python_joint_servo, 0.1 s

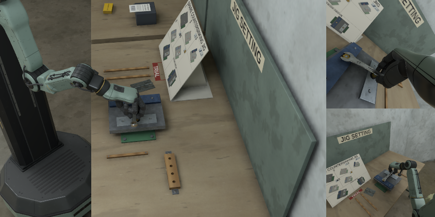R joints -7 5 120 25 -80 -35, 576 165 99, 24 8 -97, 67 70 23, 11, tips 19 43 147, 30 73 151, 7 74 151, -14 52 68. Torso joints 660. Base. Camera 1446 -551 1223, -50 51 -70, 71 70 0
arm.servo_j([-0.118, 0.079, 2.099, 0.438, -1.393, -0.611])
arm.gripper.move(0.011)
arm.move_thumb(0.019, 0.043, 0.147)
arm.move_index(0.030, 0.073, 0.151)
arm.move_middle(0.007, 0.074, 0.151)
arm.move_ring(-0.014, 0.052, 0.068)
torso.move(0.660)
base.move(0.000, 0.000, 0.000)

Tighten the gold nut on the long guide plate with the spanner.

arm.servo_j([-0.124, 0.026, 2.156, 0.370, -1.365, -0.539])
arm.gripper.move(0.000)
arm.move_thumb(0.023, 0.062, 0.140)
arm.move_index(0.027, 0.054, 0.144)
arm.move_middle(0.007, 0.056, 0.143)
arm.move_ring(-0.014, 0.051, 0.068)
